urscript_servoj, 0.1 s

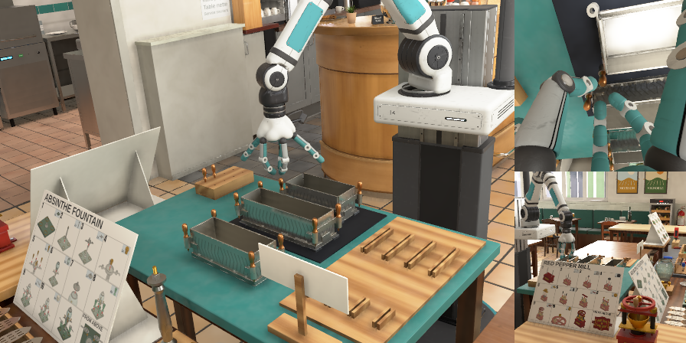R joints 33 25 118 0 37 -55, 449 -247 966, 1 0 -100, 93 38 1, 23, tips 0 -20 147, 111 -36 131, 11 16 146, -12 16 147, -112 -36 130. Torso joints 745. Base. Camera 1520 599 1497, -70 -61 -37, -62 78 -9
servoj([0.5694, 0.4306, 2.0623, 0.0071, 0.6400, -0.9627])
rq_move(217)
set_thumb([0.000, -0.020, 0.147])
set_index([0.111, -0.036, 0.131])
set_middle([0.011, 0.016, 0.146])
set_ring([-0.012, 0.016, 0.147])
set_little([-0.112, -0.036, 0.130])
set_torso([0.745])
set_base([0.000, 0.000, 0.0000])

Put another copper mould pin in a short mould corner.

servoj([0.6361, 0.4553, 1.9951, 0.0033, 0.6880, -0.9544])
set_index([0.112, -0.036, 0.130])
set_middle([0.011, 0.015, 0.146])
set_ring([-0.012, 0.016, 0.146])
set_base([0.000, 0.000, -0.0001])
